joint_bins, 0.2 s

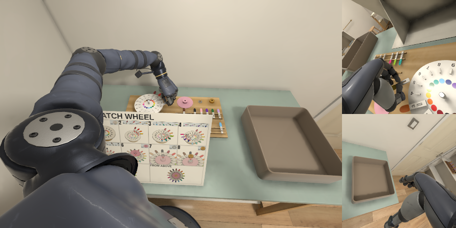R joints 103 52 -70 122 78 -98 67, 475 -183 417, 0 0 -100, 100 0 0, 96, tips 15 -12 123, 21 106 124, 4 106 125, -13 107 122, -28 104 102. L joints 71 62 -96 61 131 -79 -115, 485 427 67, 0 -2 -100, 20 98 -2, 0, tips 17 -35 106, 19 -55 108, 6 -43 70, -10 -41 62, -21 -39 57. Torso joints 720. Base. Head 43 51. Camera 106 52 645, 46 42 -78, 68 -74 0

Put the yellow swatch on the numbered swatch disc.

128 128 128 128 128 128 128 255 128 128 128 128 128 128 128 128 128 128 128 128 128 128 128 130 115 128 105 111 92 82 0 128 128 128 128 128 128 128 128 128 128 128 128 128 128 128 128 128 128 128 128 128
